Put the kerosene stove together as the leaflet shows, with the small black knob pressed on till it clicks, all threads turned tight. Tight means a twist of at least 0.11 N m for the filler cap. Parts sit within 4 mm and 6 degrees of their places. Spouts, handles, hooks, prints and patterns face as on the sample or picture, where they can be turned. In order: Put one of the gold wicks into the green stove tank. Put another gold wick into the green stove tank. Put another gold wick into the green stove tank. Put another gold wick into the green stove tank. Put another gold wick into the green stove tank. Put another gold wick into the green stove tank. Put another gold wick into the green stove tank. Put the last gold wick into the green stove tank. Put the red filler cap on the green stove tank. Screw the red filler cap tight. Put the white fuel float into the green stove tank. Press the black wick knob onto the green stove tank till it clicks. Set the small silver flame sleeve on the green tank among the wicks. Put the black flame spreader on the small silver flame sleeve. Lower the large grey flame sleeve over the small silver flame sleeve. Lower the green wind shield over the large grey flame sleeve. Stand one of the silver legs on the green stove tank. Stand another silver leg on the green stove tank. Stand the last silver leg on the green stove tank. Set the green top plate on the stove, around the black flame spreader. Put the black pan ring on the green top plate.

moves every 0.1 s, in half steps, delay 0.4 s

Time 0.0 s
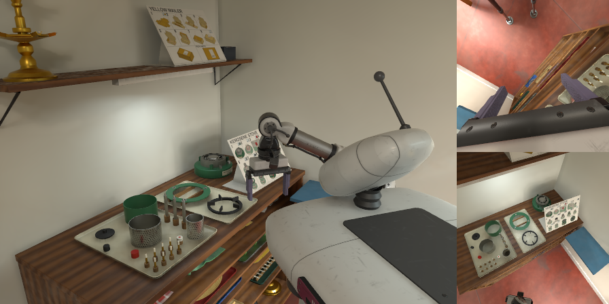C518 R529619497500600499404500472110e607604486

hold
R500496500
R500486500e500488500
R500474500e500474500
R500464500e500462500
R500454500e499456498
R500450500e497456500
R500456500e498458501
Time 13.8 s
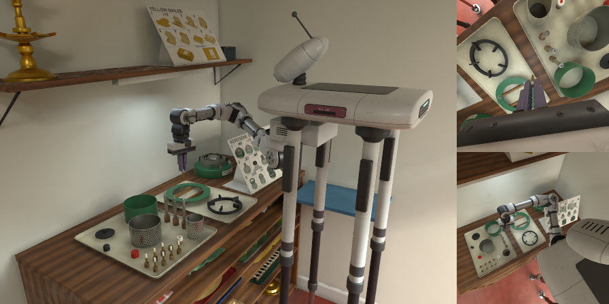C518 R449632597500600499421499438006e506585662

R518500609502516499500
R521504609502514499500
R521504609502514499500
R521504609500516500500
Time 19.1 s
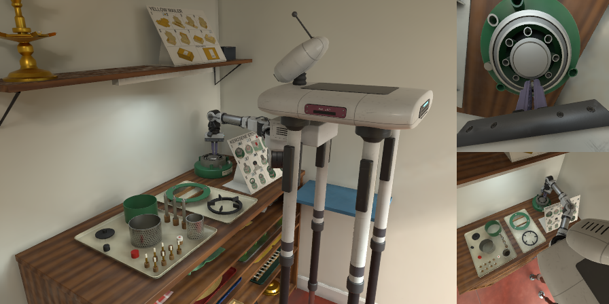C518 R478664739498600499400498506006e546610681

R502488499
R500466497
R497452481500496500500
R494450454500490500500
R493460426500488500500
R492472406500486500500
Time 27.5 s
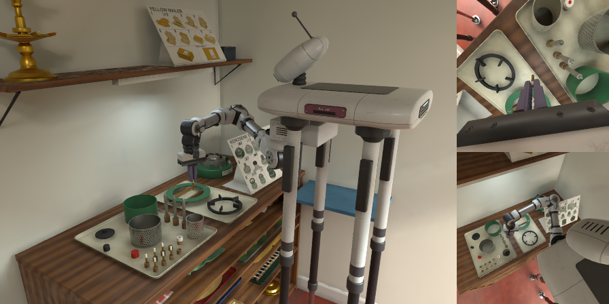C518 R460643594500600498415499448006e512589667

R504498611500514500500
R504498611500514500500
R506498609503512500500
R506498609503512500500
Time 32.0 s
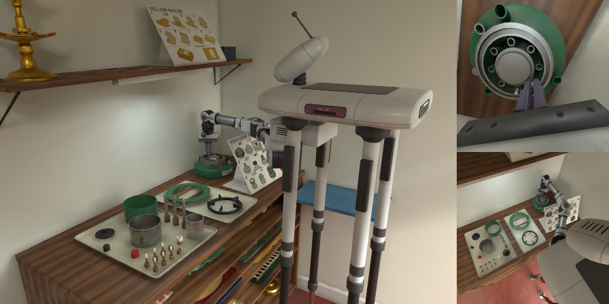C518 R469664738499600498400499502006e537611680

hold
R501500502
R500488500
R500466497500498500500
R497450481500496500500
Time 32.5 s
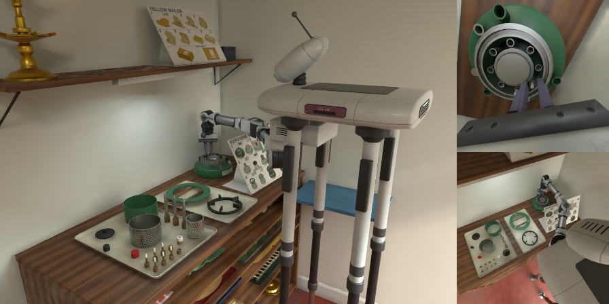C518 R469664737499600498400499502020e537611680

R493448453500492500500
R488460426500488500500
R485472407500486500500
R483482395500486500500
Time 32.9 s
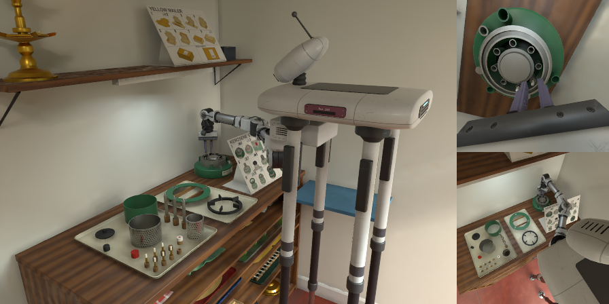C518 R469659737499600498400499501020e537609680

R482488391500488500500
R483492390497488500500
R483494390497486500500
R482494391498486501500
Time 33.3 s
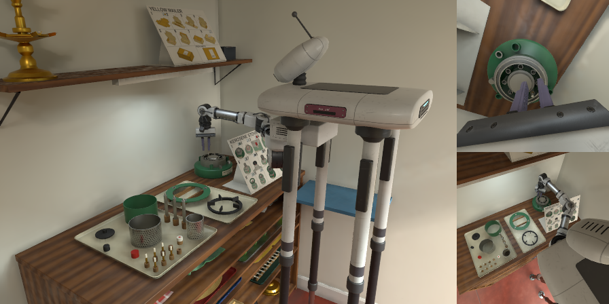C518 R466651720500600499400499492020e544604680

R482496391500486500500
R482496391499486498500
R480494392497486500500
R480494392498486501500e472502498
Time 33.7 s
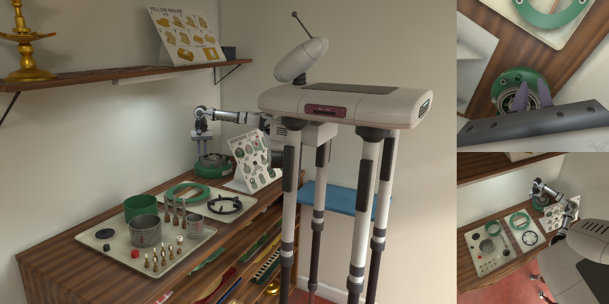C518 R462649696500600499402499483020e549603681

R482494391500486500500
R482496391499486498500
R480494392497486500500
R481494394498486501500
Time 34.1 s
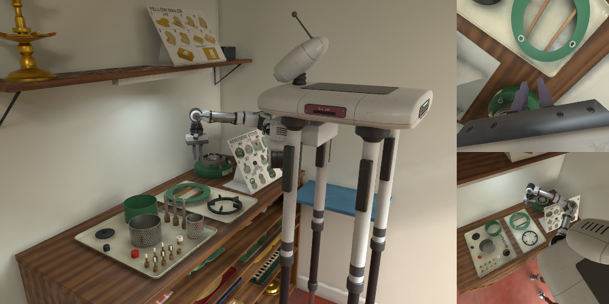C518 R458648673500600499404499472020e547601680

R481494394500486500500
R482496391500486500500
R482496391500486500500
R483496393500486500500
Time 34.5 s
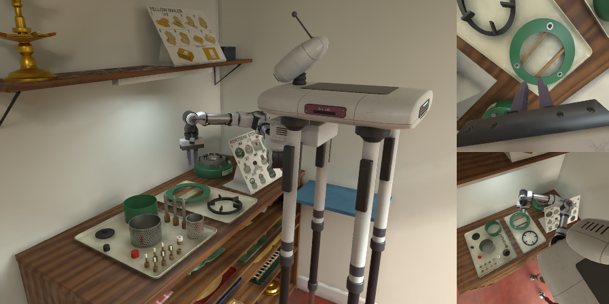C518 R453647650500600499407499462020e538601679

R483498393497486500500
R483500393497486500500
R483500393500486500500
R483500393500486500500
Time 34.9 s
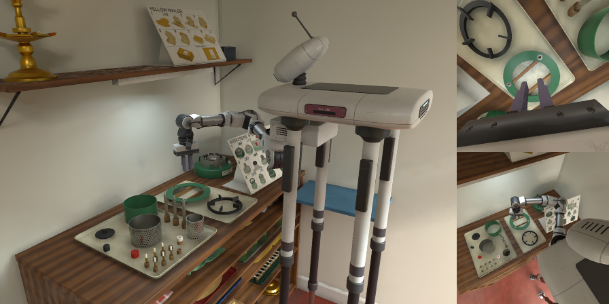C518 R449646626500600500412500453020e525598675

R483502393500488500500
R486504393498488501500
R486506393498486501500
R486510393500488500500
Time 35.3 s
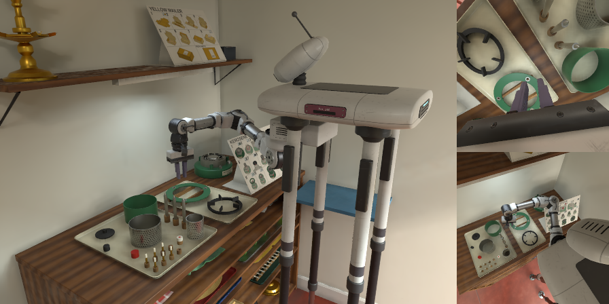C518 R445646603501600499417500444020e509596668

R487512391500488500500
R489514393498488501500
R490516394498488501500
R490520394500488500500
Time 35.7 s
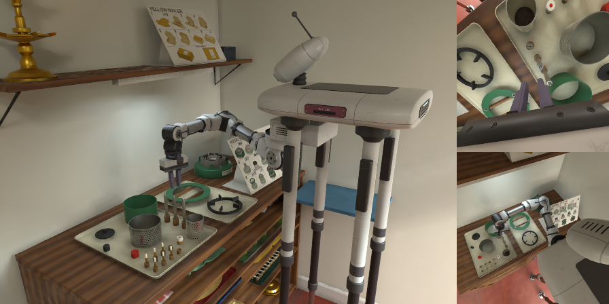C518 R441647580501600499423500436020e493594656

R490524394500490500500
R491528396498490501500
R493532397498488501500
R494542402500488500500
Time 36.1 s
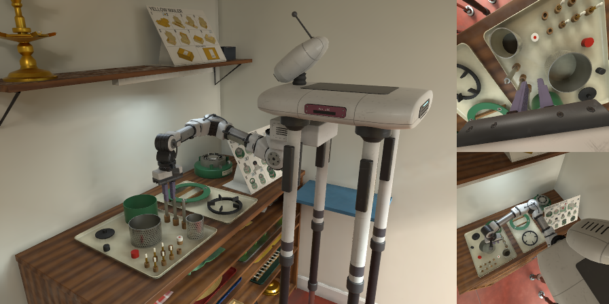C518 R438650556501600499429500429020e479595639

R495552406500488500500
R495558427498490501500
R497562457498492501500
R498558483498494501500
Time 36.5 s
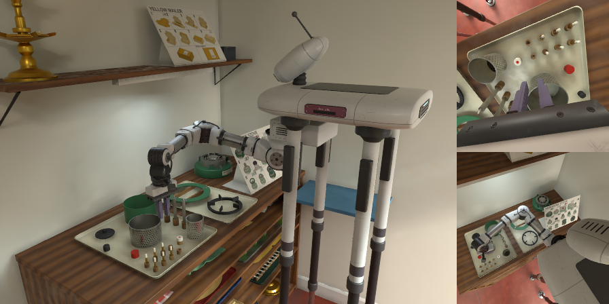C518 R436657534501600500436500424020e469598620

R500548494
R500532500
R501514502500500500500
hold
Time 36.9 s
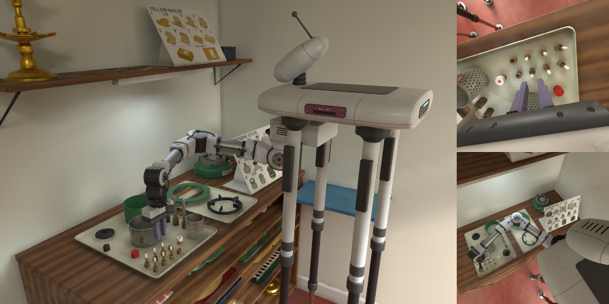C518 R435670520501600500441500419020e464604605

R500500500
hold
R501500502
R504500502
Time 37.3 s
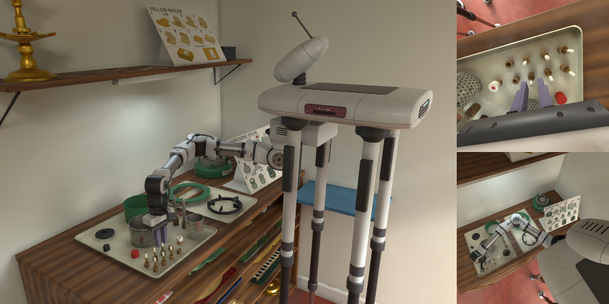C518 R435675520501600499442500419020e463608605

R504500502
hold
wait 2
R500500500500500500480
hold
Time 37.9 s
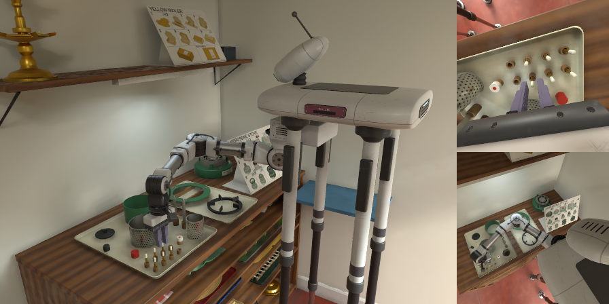C518 R436675520501600499442500419020e463608605

hold
hold
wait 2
R500488500
R500468500
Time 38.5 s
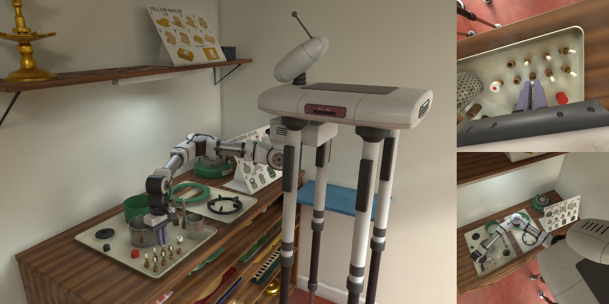C518 R436675520501600499441500419006e463608605

R497446505501504502500
R491434514500510500500
R489432533500516500500
R496436562500518500500
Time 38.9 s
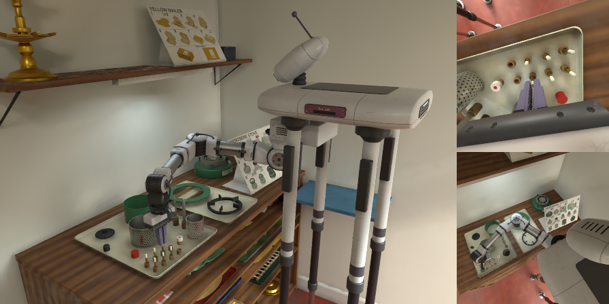C518 R436674520501600499442500419006e463608605

R503446585500518500500
R514460597500516500500
R519470600500514500500
R522476603502514499500
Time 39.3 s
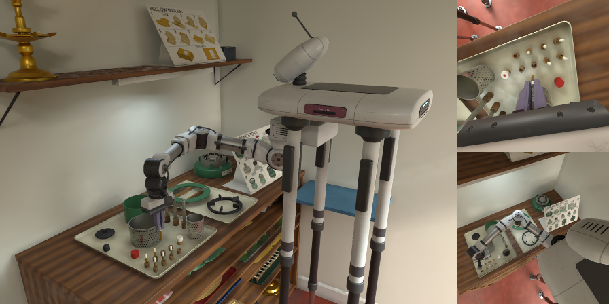C518 R434660526500600500435500424006e465601608

R523480602500514497500
R526484602500514497500
R526486605500512500500
R526488605500512500500
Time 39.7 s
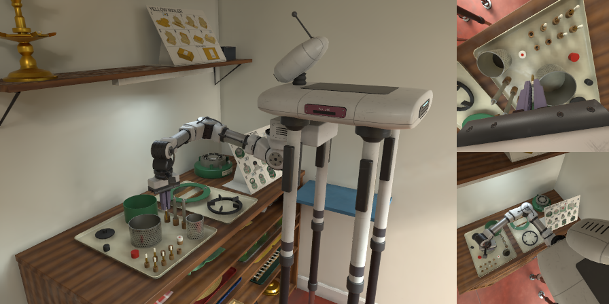C518 R438651547499600499426499432006e472595627

R527488604502512499500
R526488602502512499500
R526488602500512500500
R527490604500512500500
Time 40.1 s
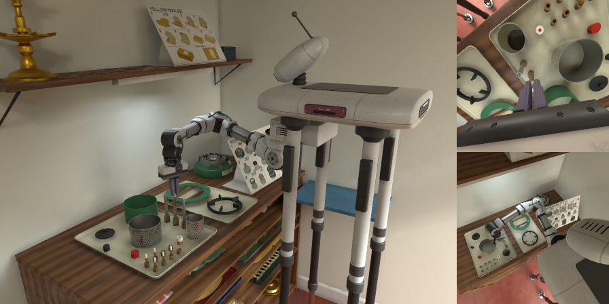C518 R444648569499600499420499440006e485593646

R527490604502510499500
R527490604502510499500
R527492604502512499500
R527492604500512500500
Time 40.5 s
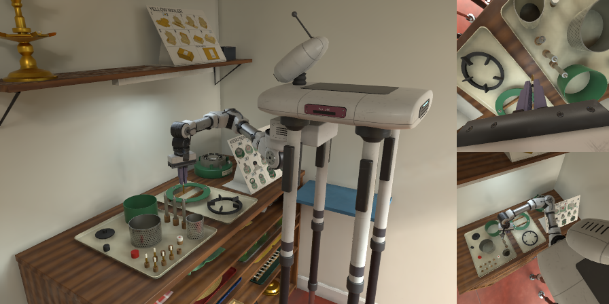C518 R450645592499600499415499448006e502593662

R526492602500510500500
R527492604502510499500
R526492605502512499500
R524490604500512500500
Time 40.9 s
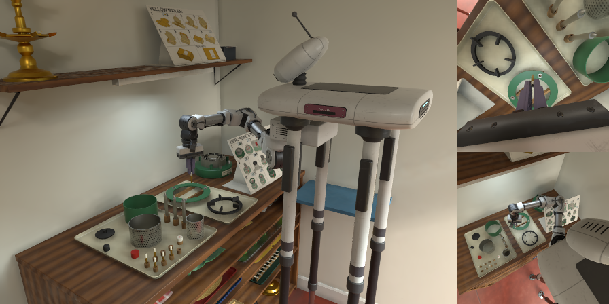C518 R456643614500600499411499455006e521594673

R524492604500510500500
R526492605502510499500e568486502
R526492605502510499500e561478497
R524490604500510500500e551490498
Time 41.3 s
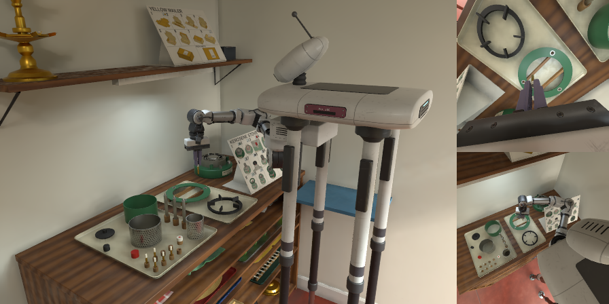C518 R462641637500600499407499463006e539597678

R523492605500510500500
R524494606500510500500
R524494606502510499500
R524494604503510500500
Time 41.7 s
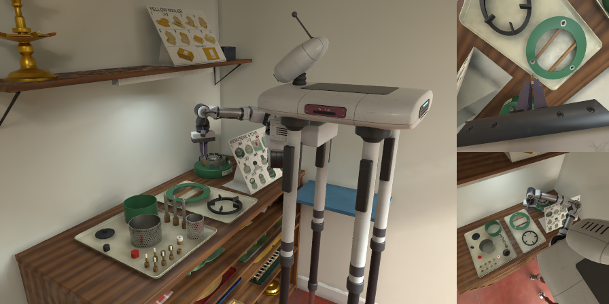C518 R468639659500600499405499470006e553596679

R523494605503510500500
R523496605500510500500
R523498605500510500500
R523500605502510499500
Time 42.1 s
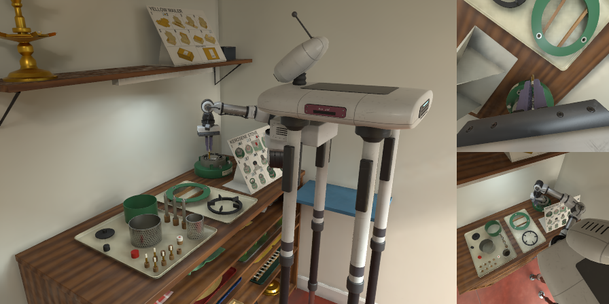C518 R474638682500600498403499477006e561597679

R523504605503510500500
R520508605503510500500
R519516600500510500500
R517528592500510500500
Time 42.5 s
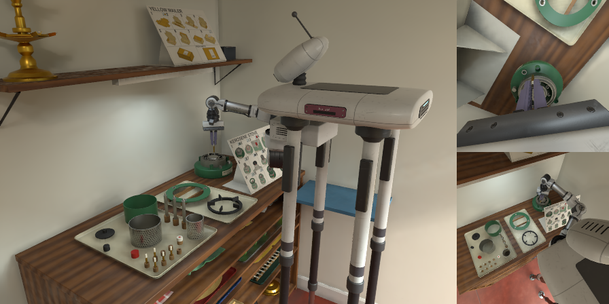C518 R479637705499600498401499484006e563598679

R513538569503508500500
R507540539503504500500
R502530514
R497516503
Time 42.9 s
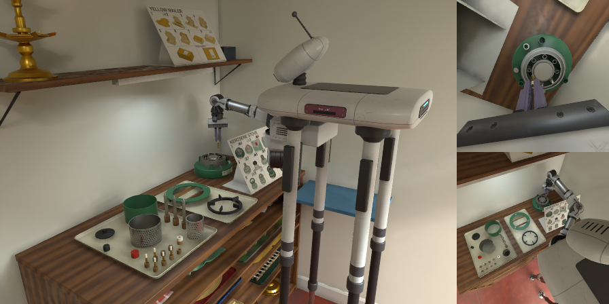C518 R484640727499600497400499492006e558599680

R499504498
hold
hold
hold
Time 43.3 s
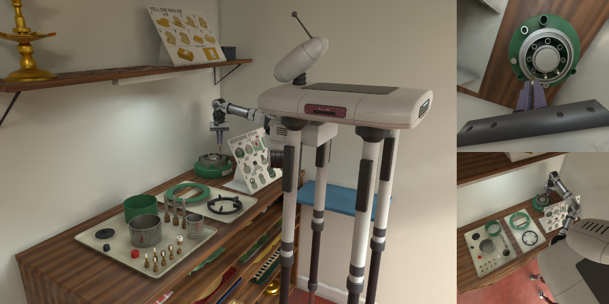C518 R486647735499600498400499495006e556602680

R497514500
R494528500498500501500
R496528498
R499520498
R500518500
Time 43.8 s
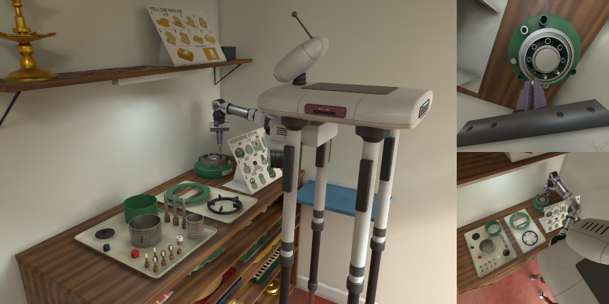C518 R486647735499600498400499495006e556603680

R500518500
R500522500
R500524500
R500528500
